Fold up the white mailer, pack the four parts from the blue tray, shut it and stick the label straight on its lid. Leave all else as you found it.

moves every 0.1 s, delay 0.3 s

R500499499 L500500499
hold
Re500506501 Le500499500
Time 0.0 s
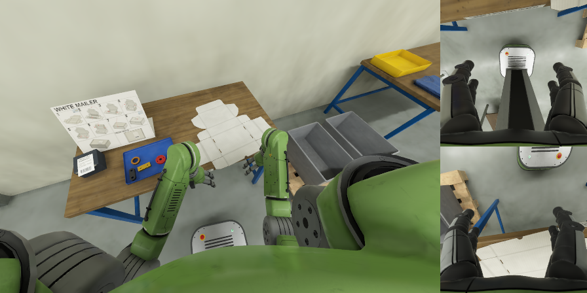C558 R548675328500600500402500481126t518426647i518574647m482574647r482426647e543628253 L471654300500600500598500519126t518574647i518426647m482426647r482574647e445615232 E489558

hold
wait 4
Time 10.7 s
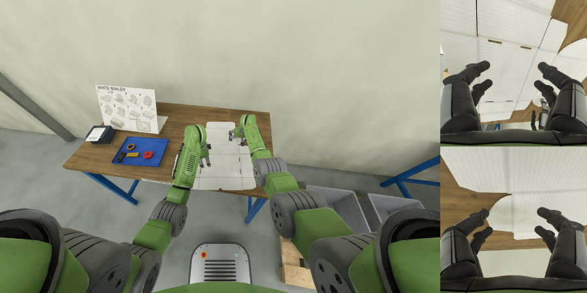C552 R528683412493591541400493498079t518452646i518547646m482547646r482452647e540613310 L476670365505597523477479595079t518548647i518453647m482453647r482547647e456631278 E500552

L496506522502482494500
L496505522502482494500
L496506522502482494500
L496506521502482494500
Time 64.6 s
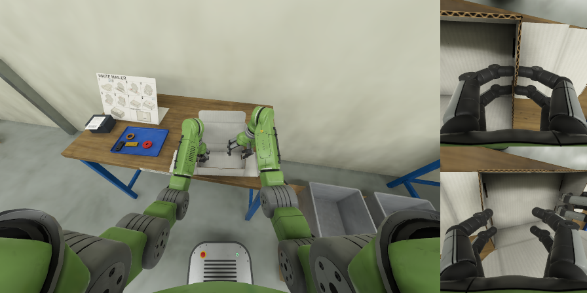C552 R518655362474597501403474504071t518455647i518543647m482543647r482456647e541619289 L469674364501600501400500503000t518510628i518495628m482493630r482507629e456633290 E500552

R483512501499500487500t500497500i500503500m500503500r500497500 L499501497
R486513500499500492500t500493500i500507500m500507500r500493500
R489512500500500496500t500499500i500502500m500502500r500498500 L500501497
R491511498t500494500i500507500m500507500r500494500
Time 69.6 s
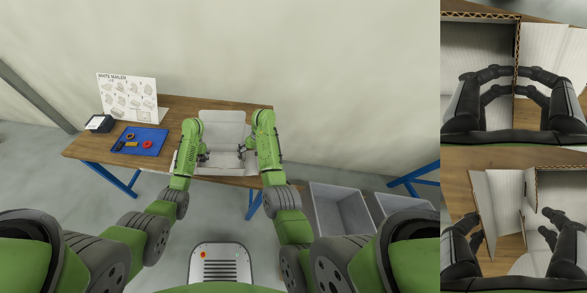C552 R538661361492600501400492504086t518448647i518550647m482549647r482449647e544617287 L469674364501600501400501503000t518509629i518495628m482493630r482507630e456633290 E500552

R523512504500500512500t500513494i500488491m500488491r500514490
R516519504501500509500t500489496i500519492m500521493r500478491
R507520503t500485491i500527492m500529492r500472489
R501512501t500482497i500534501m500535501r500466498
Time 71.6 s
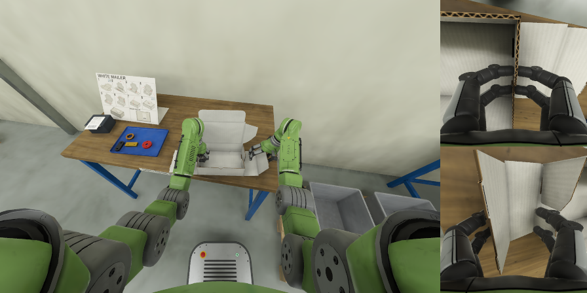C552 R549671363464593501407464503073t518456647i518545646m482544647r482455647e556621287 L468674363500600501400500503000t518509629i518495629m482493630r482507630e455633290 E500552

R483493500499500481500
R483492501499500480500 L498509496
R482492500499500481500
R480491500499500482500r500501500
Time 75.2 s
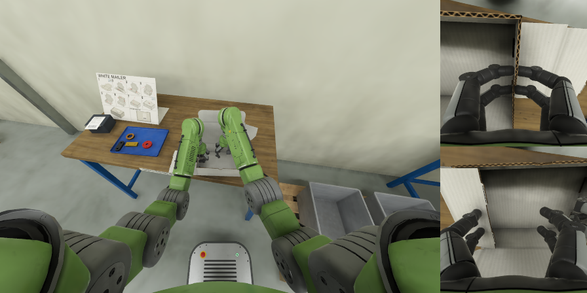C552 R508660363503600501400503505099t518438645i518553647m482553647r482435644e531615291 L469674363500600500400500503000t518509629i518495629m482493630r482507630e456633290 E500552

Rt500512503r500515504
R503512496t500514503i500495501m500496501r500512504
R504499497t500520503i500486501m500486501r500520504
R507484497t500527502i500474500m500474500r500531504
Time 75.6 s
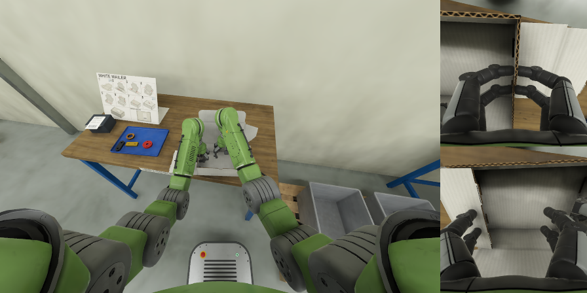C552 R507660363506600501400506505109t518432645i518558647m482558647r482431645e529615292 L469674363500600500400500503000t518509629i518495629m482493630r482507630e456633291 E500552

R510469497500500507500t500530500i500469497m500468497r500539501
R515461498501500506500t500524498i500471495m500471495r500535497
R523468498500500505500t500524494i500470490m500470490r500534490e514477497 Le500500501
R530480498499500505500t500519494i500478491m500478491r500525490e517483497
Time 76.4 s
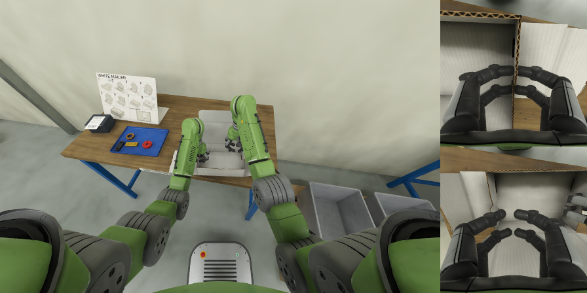C552 R520645361495600501400495504018t518477643i518511639m482511639r482487640e537606288 L469674363500600500400500503000t518509629i518495629m482493630r482507630e456633289 E500552

R535497498500500506500t500503493
R535499497500500506500t500503494
R535499498500500507500t500504495r500499500
R535501498500500508500t500508499i500490497m500490497r500510497
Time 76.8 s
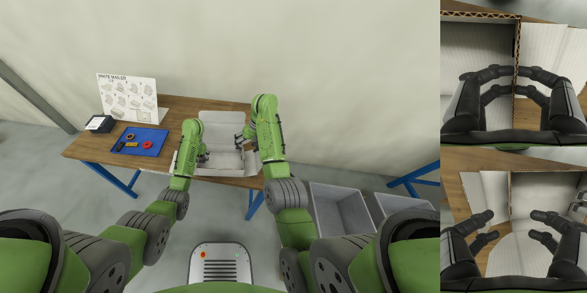C552 R532644360488599501401488504056t518462640i518534634m482533634r482467634e543605287 L469674363500600500400500503000t518509629i518495629m482493630r482507630e456633289 E500552

R534505498500500508500t500500501i500500499m500500499r500499500 Lt500485489i500522482r500477482
R533509498500500509500t500499498i500502500m500502500
R531514498501500510500
R529518498501500511500
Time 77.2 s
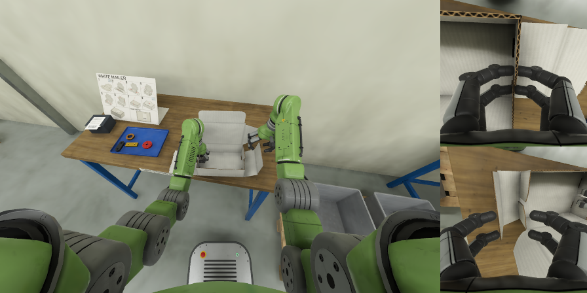C552 R546644360477597501403477504046t518468636i518530633m482530633r482470633e551605286 L469674363500600500400500503000t518509629i518495629m482493630r482507630e456633289 E500552

R524523498501500511500
R519527498501500510500
R511531498500501508500
R502531499500501507500
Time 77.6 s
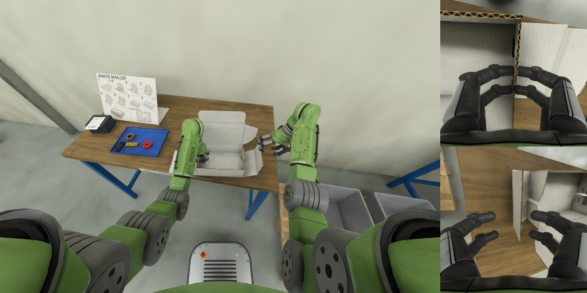C552 R559651359461592502408461503052t518466633i518534634m482534634r482466634e560609286 L468674363500600500400500503000t518509629i518495629m482493630r482507630e456633289 E500552

R491527499501500505500
R482520499501500503500
R473510499501500502500
R467501500500500502500
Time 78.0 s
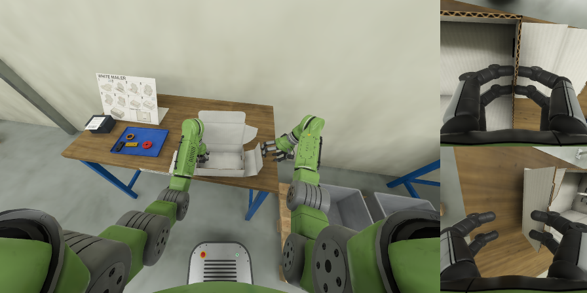C552 R561662359452588501412452504052t518466633i518534634m482534634r482465634e563614286 L468674362500600500400500503000t518509629i518495629m482493630r482507630e455633289 E500552

R465497501500500502500
R463497501500500503500
R463499500
R463501500m500501501
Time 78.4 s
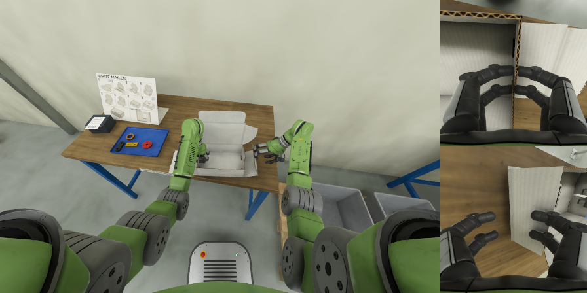C552 R550666360449586502414449504052t518466633i518534634m482534634r482465634e560618285 L469674363500600500400500503000t518509629i518495629m482493630r482507630e456633289 E500552

R468498500500500498500
R473494501500500496500
R474494500500500494500r500501501
R474498499500500491500t500500501
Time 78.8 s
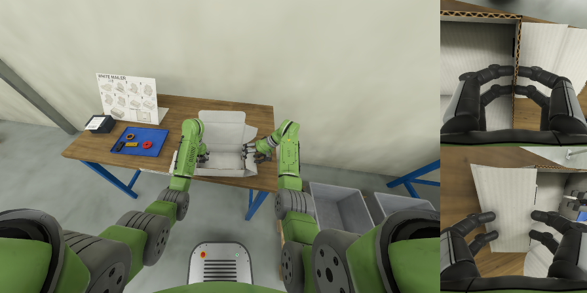C552 R534665360448586502414448504052t518466633i518534633m482534634r482465633e553621284 L468674363500600501400500503000t518509629i518495629m482493630r482507630e456633289 E500552

R478503499499500487500
R483509498498500484500r500503501
R488512499498500482500
R491514498498500483500t500501502r500503502
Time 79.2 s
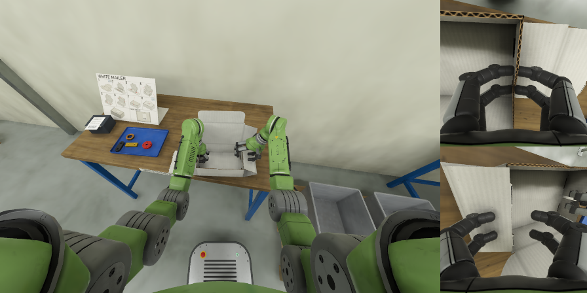C552 R526663361461592503408461504052t518465633i518534634m482535634r482464633e547620284 L468675363500600500400500503000t518509629i518495629m482493630r482508630e455633290 E500552

R494513498499500490500t500501503
Rt500502503
hold
Rt500503503 L502502500
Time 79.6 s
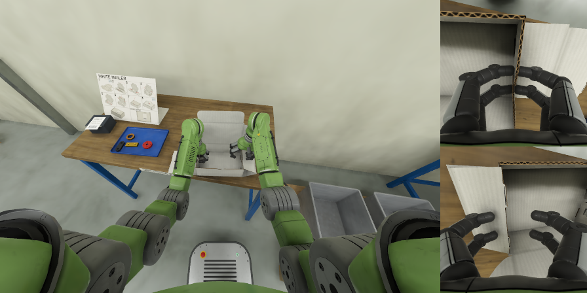C552 R524664362483599502402483505053t518464632i518534634m482535634r482464633e543618286 L468675363500600500400500503000t518509629i518495629m482493630r482508630e456633290 E500552

R497507497t500502504i500501501r500503503
R499491497499499502500
R502473497t500500506i500503504m500502503r500501506
R506458499500500502500t500498506i500505507m500505507r500497509 Li500523481m500523483r500476483
R512455498500500503500t500498503r500495507
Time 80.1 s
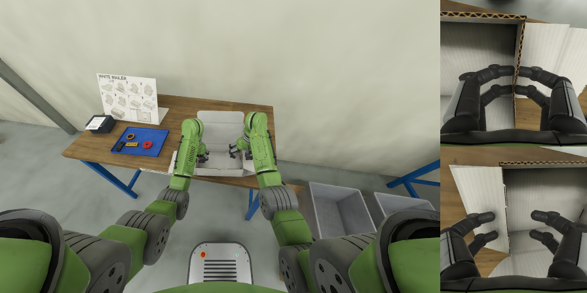C552 R524664362485599502401485504053t518465634i518534634m482535634r482465634e542618286 L468675363500600500400500503000t518509629i518495629m482493630r482508630e455633291 E500552

R525465497500500505500t500497501i500502503r500496504e513477502 L500503497e500501500
R539479497500500508500r500498500 L499504497e499503501
R547491498500500511500r500500498 L499505497e499503501
R549500498500500513500t500499500r500500497 L499505497e499502500
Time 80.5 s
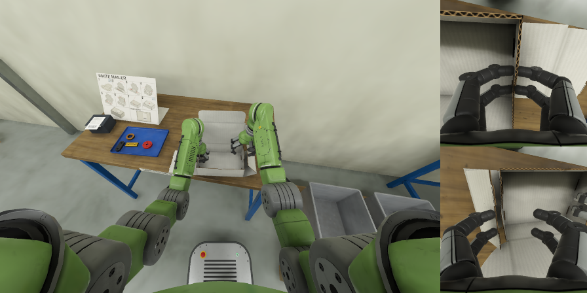C552 R526651361482598501402482504060t518464641i518540640m482539640r482461643e543611286 L469674363500600500400500503000t518509629i518495629m482493630r482507630e456633289 E500552

R547508498500500515500t500499500 Le499501499
R543515498500500517500
R535521498501500518500t500499500
R525526498501500517500
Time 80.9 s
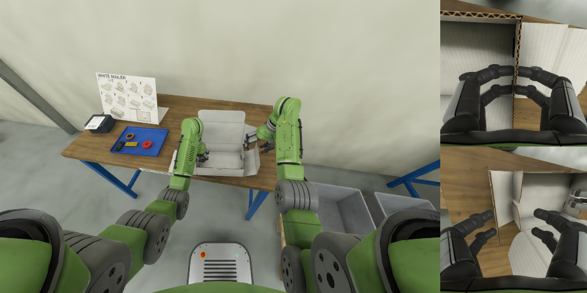C552 R545645360466594501406466504062t518461641i518540641m482540641r482461642e555607286 L468674363500600501400500503000t518509629i518495629m482493630r482507630e455633290 E500552

R505531499501501515500
R485531500501501513500
R467526500501500508500e492535497 Le500500499
R460517501e486540497 Le500499499
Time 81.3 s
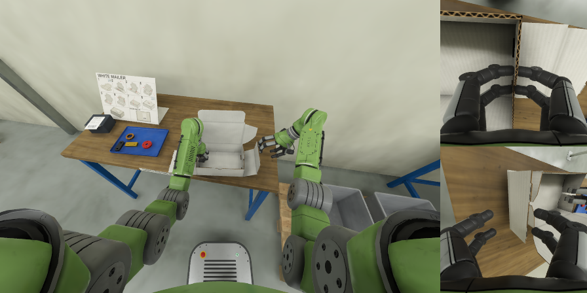C552 R557652359446584502416446503063t518461641i518540641m482540641r482460641e563610287 L468674363500600501400500503000t518509629i518495629m482493630r482507630e455633290 E500552

R471507500e489528497
R487502499e495510499
Re500501500 L499505497
hold
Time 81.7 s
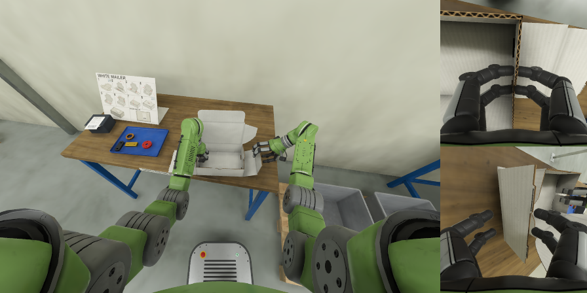C552 R547663360436577502423436503063t518460641i518540641m482540641r482460641e561623286 L468674363500600501400500503000t518509629i518495629m482493630r482507630e455633290 E500552

hold
hold
R500499499
hold
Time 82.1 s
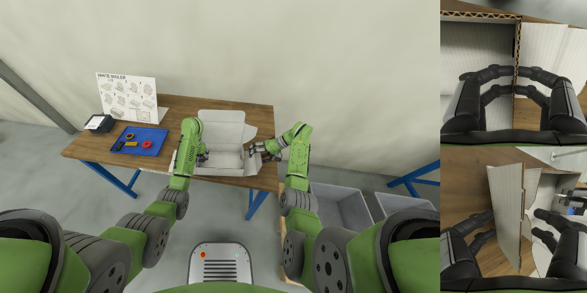C552 R544663360436577502423436503063t518460641i518540641m482540641r482460641e560625286 L468673363500600501400500503000t518509629i518495629m482493630r482507630e455633290 E500552

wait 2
R500502499500501497500t500494506i500505506m500506505r500495506
R500505499500501494500t500489506i500511506m500511505r500489506
R498509499499501493500t500486504i500514504m500514504r500486504
R495511499499501493500
R491511500500500493500t500495500 L499504497
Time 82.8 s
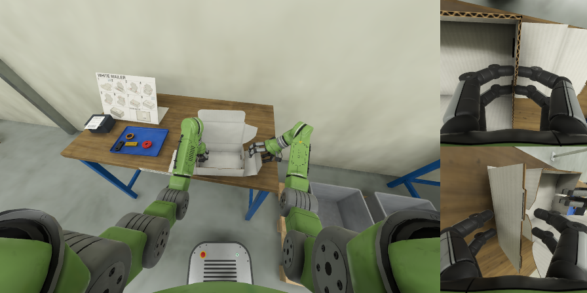C552 R544663360437578503422437503067t518459642i518542642m482541643r482459642e560625285 L468673363500600501400500503000t518509629i518495629m482493630r482507630e455633290 E500552

R488508500500500494500 L499503497
R486503500
R485497499
R485492499
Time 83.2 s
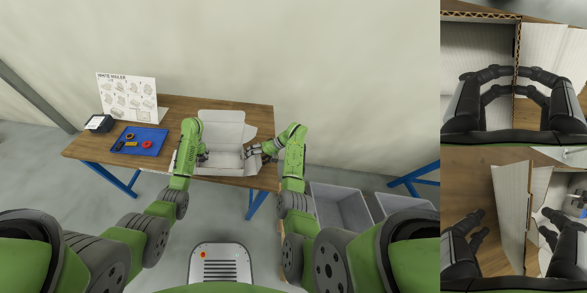C552 R543668360445583503417445504093t518445646i518555646m482555647r482445647e557626284 L468673363500600501400500503000t518509629i518495629m482493630r482507630e455633290 E500552

R484488500
R484484500
R484482500
R483482500500500499500
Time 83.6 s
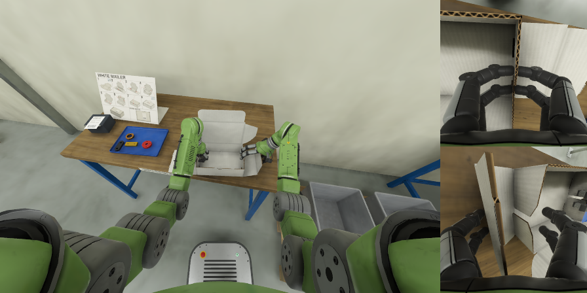C552 R537667360447585503415447505094t518445646i518555646m482555647r482445646e555627283 L468673363500600501400500503000t518509629i518495629m482493630r482507630e455633289 E500552

R481483500
R481485500500500498500
R480487500500500498500t500502500
R481491500500500497500t500502501
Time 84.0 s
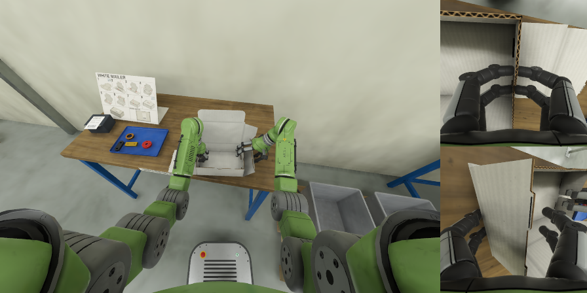C552 R531661360448585503415448505096t518443646i518555646m482555647r482444646e552626284 L468673363500600501400500503000t518509629i518495629m482493630r482507630e455633289 E500552

R483493500t500503501r500502501
R489496499
hold
R499499499r500502500
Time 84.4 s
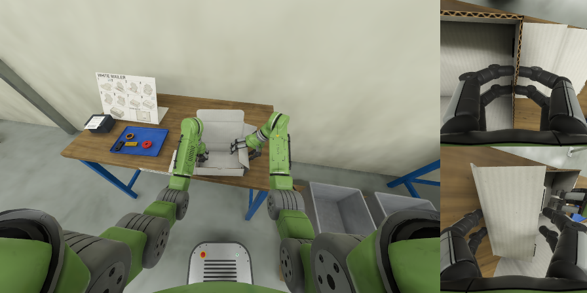C552 R523656361451587503413451505096t518443647i518555646m482555647r482443646e548624285 L468673363500600501400500503000t518509629i518495629m482493630r482507630e455633289 E500552

Rr500502500
hold
R500497500500499505500r500502500 L498503498
R500495501501499510500t500501500i500496500m500497500r500501500 L497503498
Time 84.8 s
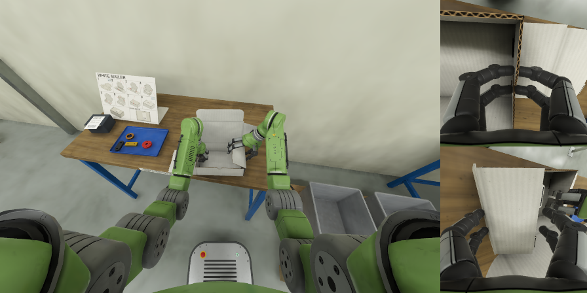C552 R521655361451587503413451505095t518444647i518555646m482555647r482444647e548624285 L468673363500600501400500503000t518509629i518495629m482493630r482508630e455633289 E500552

R500495501501500509500i500491500m500492500r500499500
R500498500500500504500t500500499i500487498m500488498
R499499499i500487494m500488495
Rt500501500i500487488m500487489
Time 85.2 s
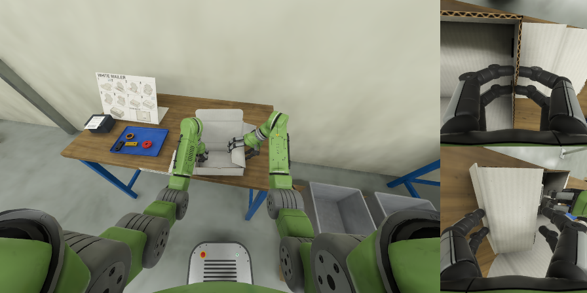C552 R521654361444583503417444504093t518444647i518553646m482554647r482444647e549624286 L467673363500600500400500503000t518509629i518495629m482493630r482507630e455633290 E500552

Ri500495496m500488488
Rt500517501i500488502m500488502r500521501 Li499523480m499523484r499477483
Rt500531499i500476501m500478503r500540498
Rt500540496i500463492m500466497r500554492
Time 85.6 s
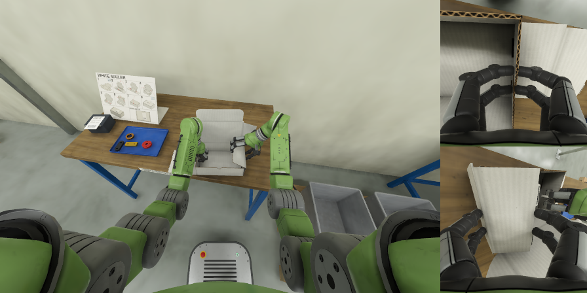C552 R521654361443582503418443504083t518440646i518539638m482538637r482439646e550625286 L467673363500600500400500503000t518509629i518495629m482493630r482507630e455633290 E500552

Ri500459487m500459489r500549492
Rt500535496i500458486m500458487
hold
hold
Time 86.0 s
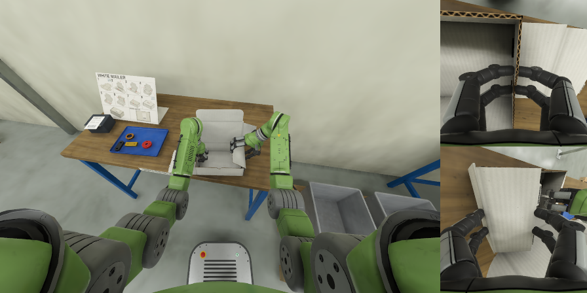C552 R521654361443582503418443504079t518445646i518541643m482541643r482445647e550625286 L467673363500600501400500503000t518509629i518495629m482493630r482507630e455633290 E500552

Rt500518500i500478496m500478496r500525500
Rt500501500i500500501m500500501r500501500
Rt500499500i500501502m500501502r500499500
Rt500499500i500501503m500501503r500499500
Rt500499500i500501502m500501502r500499500
Rt500498500i500502501m500502501r500499500
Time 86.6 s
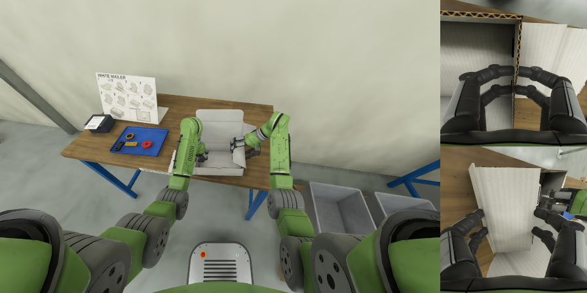C552 R521654361444582503418443504080t518444646i518541644m482541644r482443647e550625286 L467673363500600501400500503000t518509629i518495629m482493630r482507630e455633290 E500552

Rt500498500r500498500
Rt500498500i500502500m500502500r500498501
hold
hold
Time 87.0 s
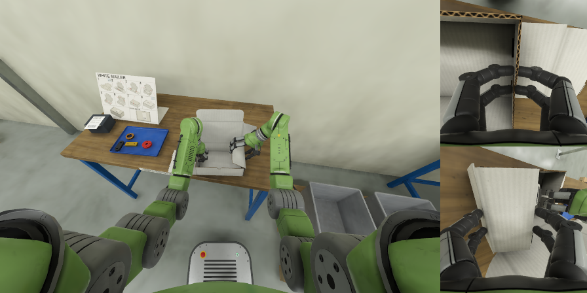C552 R521654361443582503418443504086t518441646i518543647m482543647r482441646e550625286 L467673363500600501400500503000t518509629i518495629m482493630r482507630e455633290 E500552

R500498499500500502500t500501500r500502500
R501495500500500506500r500502500e505504503 Le500499500
R502494500500500507500t500502500r500503500e506507504
hold
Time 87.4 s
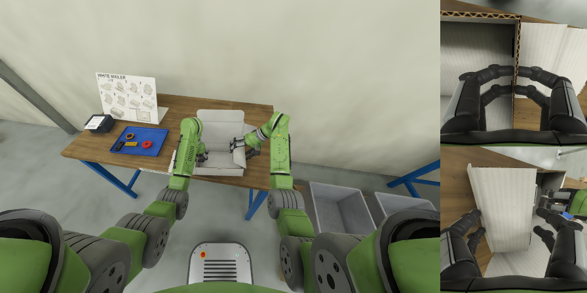C552 R521654361443582503418443504090t518438646i518545647m482545647r482437647e550625286 L467673363500600501400500503000t518509629i518495629m482493630r482507630e455633290 E500552

hold
Rt500502500
hold
Rt500507501i500494493m500494493r500501500
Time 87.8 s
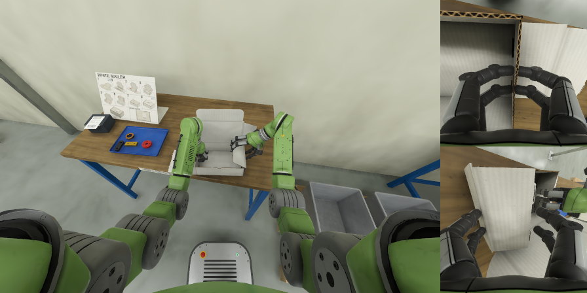C552 R521652361437578502422437504089t518439645i518545647m482545647r482439647e551626287 L467673363500600501400500503000t518509629i518495629m482493630r482507630e455632290 E500552

Rt500506501i500489486m500489486
Ri500488485m500488485r500499500
Rt500509501i500493498m500493498r500508501
Rt500511501i500499507m500499507r500511501
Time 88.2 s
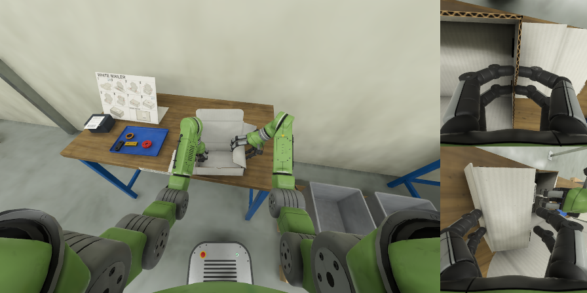C552 R521652361437578503422437504082t518442646i518540643m482540643r482439647e552626287 L467673363500600500400500503000t518509629i518495629m482493630r482507630e455632290 E500552

Rt500513501i500499504m500499504r500513501
Rt500510500i500497499m500497499
Ri500496496m500496496r500506500
Rt500507500i500498496m500498496
